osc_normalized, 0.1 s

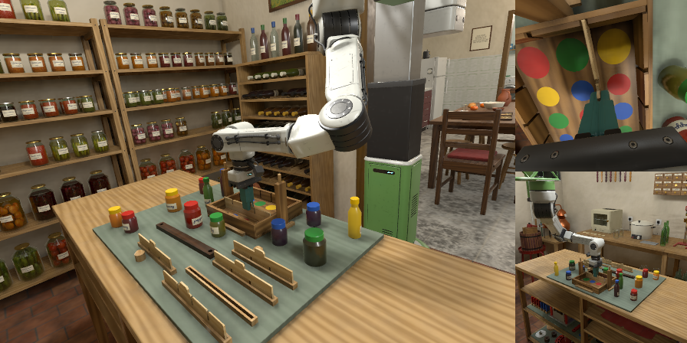R 609 -156 63, 0 0 -100, 100 -1 0, 3. Base. Camera 1138 503 430, -63 -72 -29, -73 68 -9

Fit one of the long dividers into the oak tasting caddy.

[-0.002, 0.006, -0.009, 0.000, 0.000, 0.000, 1.00, 0.000, 0.000, 0.000]
